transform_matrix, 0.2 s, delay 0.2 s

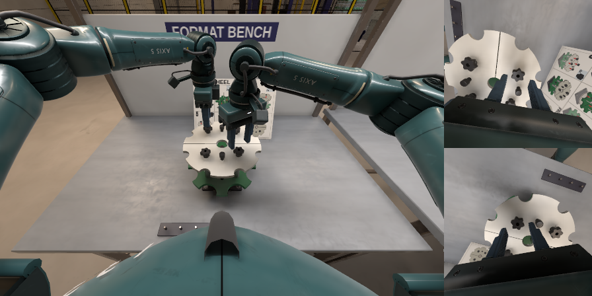R 430 -51 251, -1 -1 -100, -49 87 -1, 44. L 546 51 251, 0 -1 -100, 100 -1 0, 44. Base. Head 0 45. Camera 111 0 542, 71 0 -71, 0 -100 0
right matrix: -0.872 -0.489 -0.010 0.430 -0.489 0.872 -0.011 -0.051 0.014 -0.005 -1.000 0.251; gripper: 0.044
left matrix: 0.009 1.000 0.003 0.546 1.000 -0.009 -0.006 0.051 -0.006 0.003 -1.000 0.251; gripper: 0.044
base: 0.000 0.000 0.000
head: 0.000 0.785

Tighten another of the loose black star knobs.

right matrix: -0.872 -0.490 -0.001 0.429 -0.490 0.872 -0.002 -0.052 0.002 -0.002 -1.000 0.215
left matrix: 0.009 1.000 0.003 0.545 1.000 -0.009 0.003 0.051 0.003 0.003 -1.000 0.216
head: -0.001 0.782
